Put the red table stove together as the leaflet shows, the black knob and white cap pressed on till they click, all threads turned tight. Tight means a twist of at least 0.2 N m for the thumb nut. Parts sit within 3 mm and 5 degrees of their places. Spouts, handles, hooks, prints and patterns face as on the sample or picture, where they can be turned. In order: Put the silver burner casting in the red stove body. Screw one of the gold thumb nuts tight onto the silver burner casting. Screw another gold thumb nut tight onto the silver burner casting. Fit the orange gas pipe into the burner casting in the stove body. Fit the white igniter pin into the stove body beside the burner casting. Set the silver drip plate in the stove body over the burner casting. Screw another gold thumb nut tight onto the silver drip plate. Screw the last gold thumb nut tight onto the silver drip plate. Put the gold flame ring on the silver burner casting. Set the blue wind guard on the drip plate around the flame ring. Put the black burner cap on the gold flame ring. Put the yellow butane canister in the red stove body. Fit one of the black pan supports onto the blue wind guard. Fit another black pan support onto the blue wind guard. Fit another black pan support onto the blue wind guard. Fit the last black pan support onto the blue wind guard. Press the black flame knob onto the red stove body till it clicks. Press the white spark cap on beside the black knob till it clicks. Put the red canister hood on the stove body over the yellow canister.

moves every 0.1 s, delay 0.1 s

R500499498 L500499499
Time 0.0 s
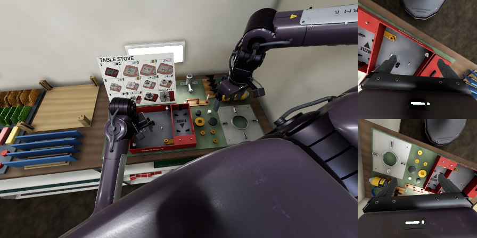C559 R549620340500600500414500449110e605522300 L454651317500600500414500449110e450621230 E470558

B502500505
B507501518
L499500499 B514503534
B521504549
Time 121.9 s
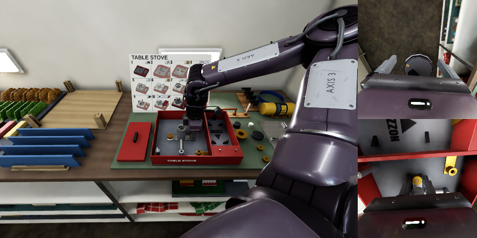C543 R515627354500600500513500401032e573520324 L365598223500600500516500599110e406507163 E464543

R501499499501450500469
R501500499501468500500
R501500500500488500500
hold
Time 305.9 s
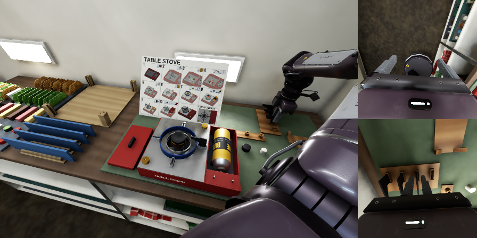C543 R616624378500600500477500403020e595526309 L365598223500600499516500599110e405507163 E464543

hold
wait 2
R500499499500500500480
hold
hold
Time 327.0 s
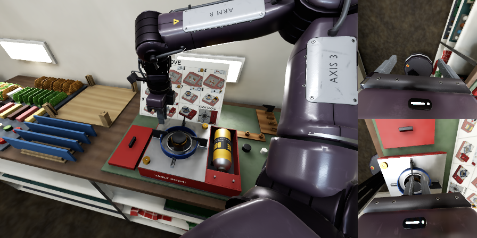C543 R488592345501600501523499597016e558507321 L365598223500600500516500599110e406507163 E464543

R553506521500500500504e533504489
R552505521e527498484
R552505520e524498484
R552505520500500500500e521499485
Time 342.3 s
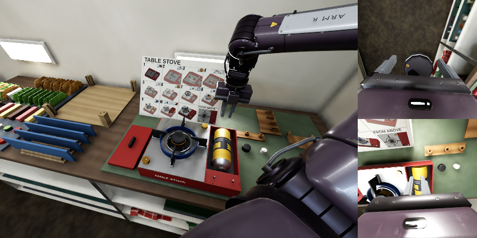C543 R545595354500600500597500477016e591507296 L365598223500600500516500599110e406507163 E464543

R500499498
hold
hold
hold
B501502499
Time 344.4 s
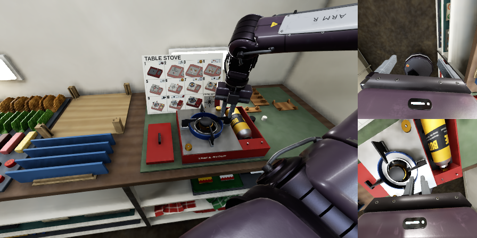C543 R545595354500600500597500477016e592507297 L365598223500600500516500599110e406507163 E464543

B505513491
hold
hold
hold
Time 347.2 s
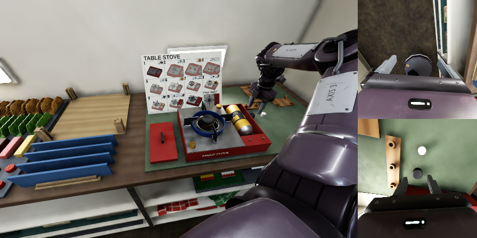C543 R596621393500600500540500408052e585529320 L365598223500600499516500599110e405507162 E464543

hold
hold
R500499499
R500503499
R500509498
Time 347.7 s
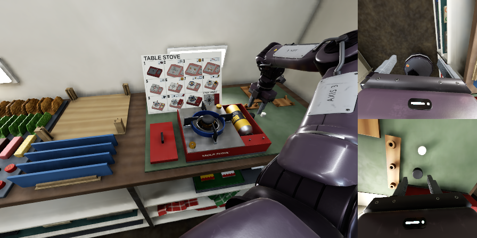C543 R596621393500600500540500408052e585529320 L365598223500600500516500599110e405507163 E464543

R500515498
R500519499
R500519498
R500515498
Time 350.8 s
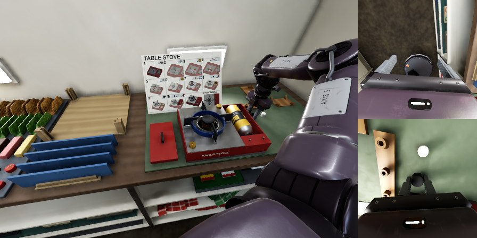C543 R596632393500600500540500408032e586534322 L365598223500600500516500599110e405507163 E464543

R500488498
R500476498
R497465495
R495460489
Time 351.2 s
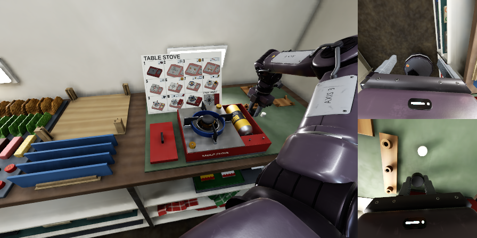C543 R596625393500600500540500408032e586532321 L365598223500600499516501599110e405507162 E464543

R490465479e509477480
R486472469e512475473
R481479461e514475467
R478484454e517480463
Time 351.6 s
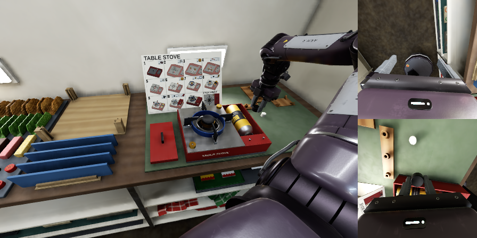C543 R591611383500600500540500408032e590521311 L365598223500600499516500599110e405507163 E464543

R476487450e518485461
R475488449e515487462
R475488449
R475489449
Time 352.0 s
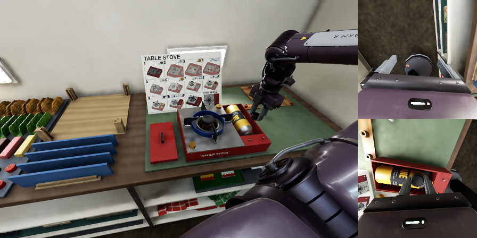C543 R581606362500600500540500408032e598514294 L365598223500600500516500599110e405507163 E464543

R476492452
R479497458
R485506470
R492515484
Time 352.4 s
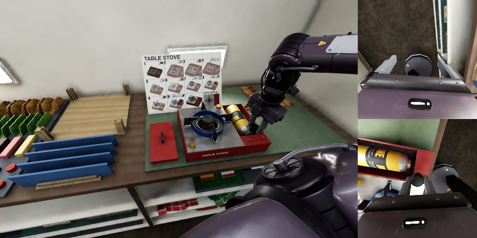C543 R571604342500600500540500408032e602512279 L365598223500600500516500599110e405507163 E464543

R498515494
hold
hold
R500499499
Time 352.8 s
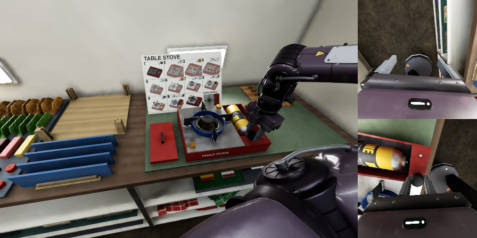C543 R570609340500600500540500408032e603513278 L365598223500600499516500599110e405507163 E464543

hold
hold
hold
R501500501
hold
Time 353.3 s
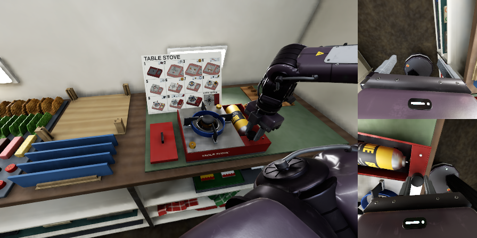C543 R570609340500600500540500408032e603513278 L365598223500600500516500599110e405507163 E464543

hold
hold
R501501499
R501504499
R501505499
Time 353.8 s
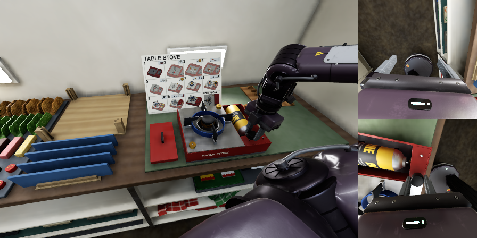C543 R570609340500600500540500408032e603513278 L365598223500600500516500599110e405507163 E464543

R501505499
R500505499
R500505499
R501505499
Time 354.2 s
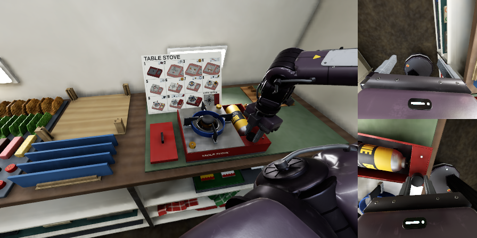C543 R570612340500600500540500408032e603514279 L365598223500600500516500599110e405507163 E464543

R501505499
R501500500
hold
R501497499
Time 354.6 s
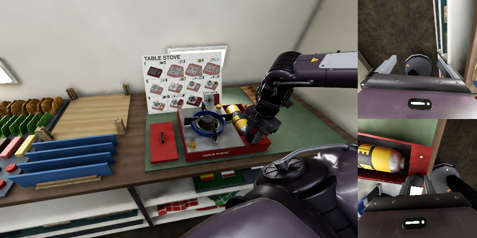C543 R570613340500600500540500408032e604514280 L365598223500600500516500599110e405507163 E464543

hold
hold
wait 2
R501501500
R501503500
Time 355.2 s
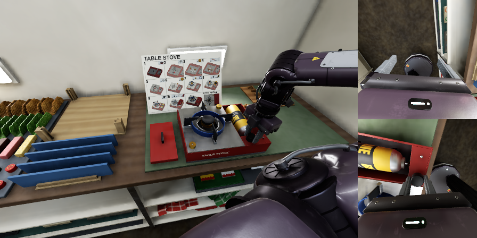C543 R570612340500600500540500408032e604514279 L365598223500600500516500599110e405507163 E464543

R501504500
R501505500
R501504500
hold
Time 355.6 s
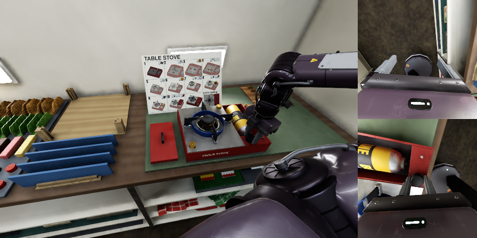C543 R570614340500600500540500408032e604515281 L365598223500600500516500599110e405507163 E464543

hold
R501503500
R501505500
R501507500
R501508500
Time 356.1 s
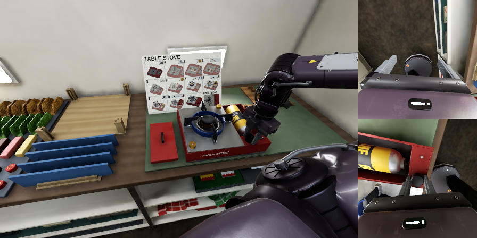C543 R570614341500600500540500408032e604515281 L365599223500600500516500599110e405507164 E464543

R501509500
hold
hold
R501510500
R501512500
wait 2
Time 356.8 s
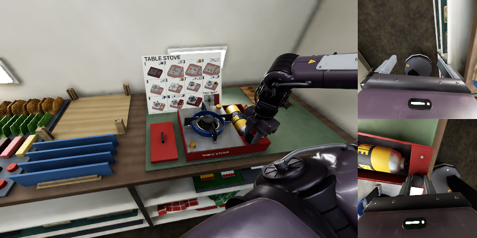C543 R570615341500600500540500408032e604515282 L365599224500600500516500599110e405508165 E464543

hold
R501514500
R501516500
hold
hold
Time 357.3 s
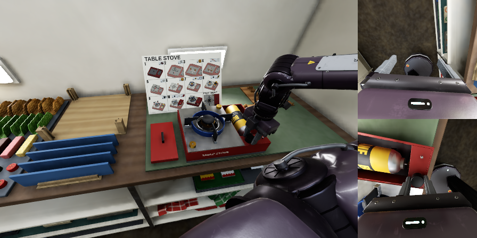C543 R570615341500600500540500408033e604515283 L365599224500600500516500599110e406508165 E464543

hold
R501509500
R501506500
R501503500
R501500500
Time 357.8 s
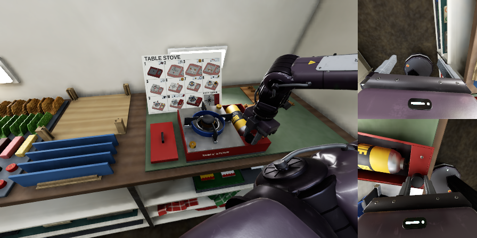C543 R570615341500600500540500408032e604515282 L365598224500600500516500599110e405507164 E464543

R501499500
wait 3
R501499500500500500514
hold
hold
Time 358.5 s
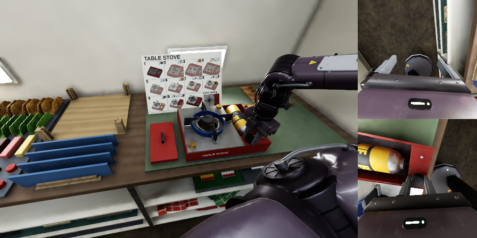C543 R570615340500600500540500408032e604515281 L365598223500600500516500599110e405507163 E464543

hold
hold
hold
R500495499
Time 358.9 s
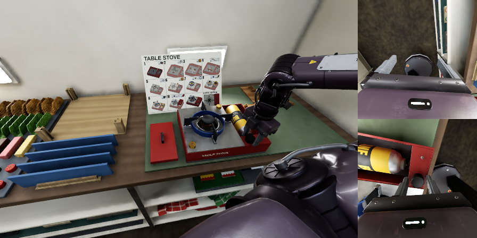C543 R570615340500600500540500408046e604515281 L365598223500600500516500599110e405507163 E464543

R500486499
R502477501
R503471503
R509475510
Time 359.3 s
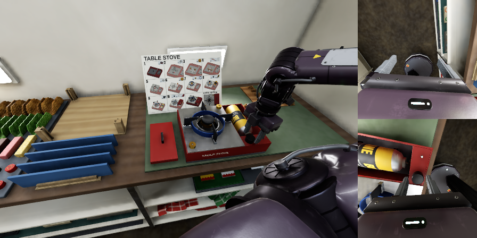C543 R570611340500600500540500408046e603513278 L365598223500600500516500599110e405507163 E464543

R518487522
R526500533499500500494
R531508540
R533512542
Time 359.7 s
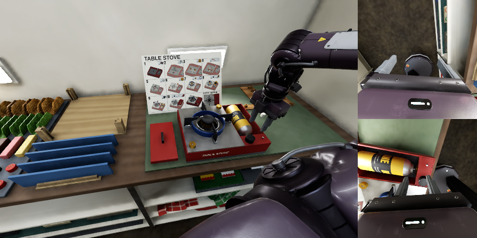C543 R577603350500600499540499408046e601512283 L365598223500600500516500599110e405507164 E464543

R534512542
R534511542501500500500
R533511542
R531511539
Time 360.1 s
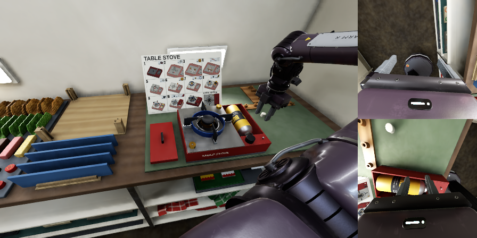C543 R592608369499600499540499408040e598516297 L365598223500600500516500599110e405507163 E464543

R528510535
R525509532
R524509529
R523509528
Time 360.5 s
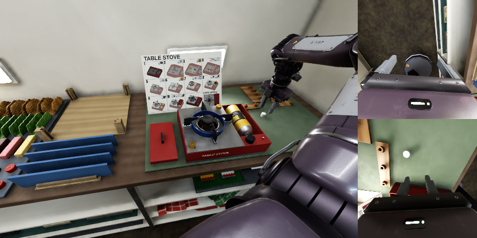C543 R604613385499600499540499408040e590523313 L365598223500600500516500599110e405507163 E464543

R520510525e476517527
R512515516
R506516507
hold
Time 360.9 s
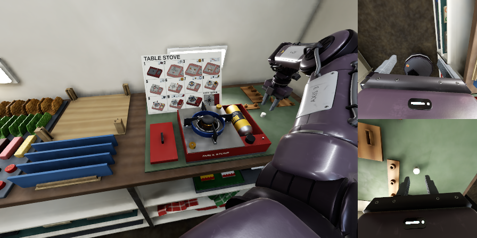C543 R613619395500600499540499408040e581531324 L365598223500600499516500599110e405507162 E464543

R500501499
hold
hold
hold
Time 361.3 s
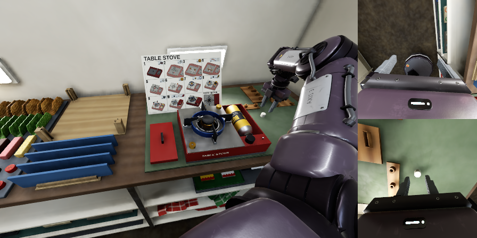C543 R613621396500600499540499408040e581533325 L365598223500600500516500599110e405507163 E464543

R500499499
R499498498
hold
hold
hold
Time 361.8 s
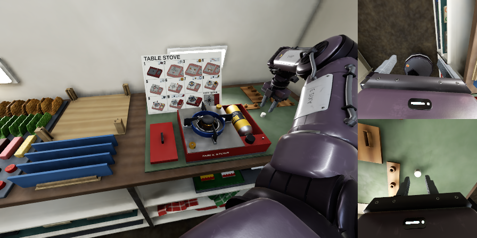C543 R613621396500600499540500408040e581533325 L365598223500600499516500599110e405507163 E464543

R500506498
R500513498501500500500
R501518498
R501519498
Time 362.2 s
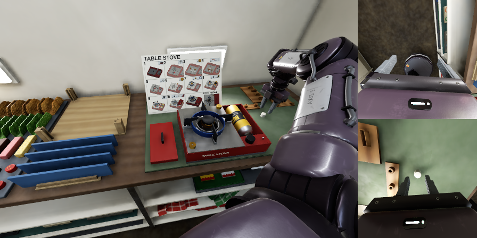C543 R613624396500600500540500408040e582534324 L365598223500600500516500599110e405507163 E464543

R501516498
R500511499
R500505499
hold
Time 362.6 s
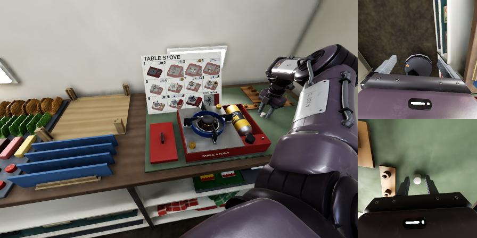C543 R613631396500600500540500408040e583538325 L365598223500600500516500599110e405507163 E464543

hold
R499498498500500500460
hold
hold
hold
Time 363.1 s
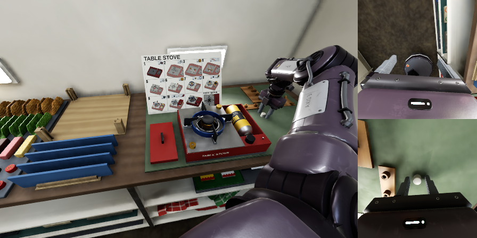C543 R613632396500600500540500408033e583538325 L365598223500600500516500599110e405507163 E464543

hold
hold
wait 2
R500490499
R500481498
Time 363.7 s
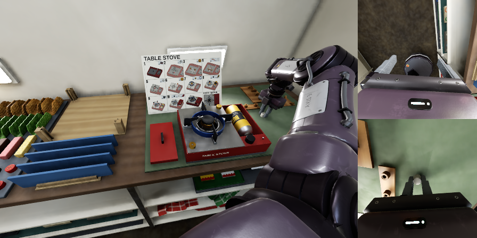C543 R613632396500600500540500408020e583538325 L365598223500600500516500599110e405507163 E464543

R498474496
R497470493
R492472485
R487477475
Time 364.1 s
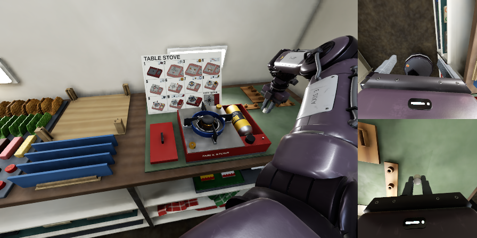C543 R613622395500600500540500408020e583532323 L365598223500600499516500599110e405507163 E464543

R485483470e524486472
R485487469e525492471
R484490469
R481489465
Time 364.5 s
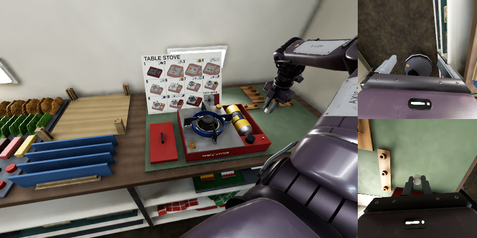C543 R607614384500600500540501408020e593525311 L365598223500600500516500599110e405507163 E464543

R478487459
R477486456
R476486455
R476486455
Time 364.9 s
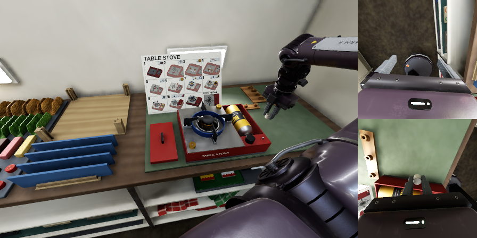C543 R598609367500600500540500408020e601519294 L365598223500600499516500599110e405507163 E464543

R476485455
R478490460
R482498466
R488507477
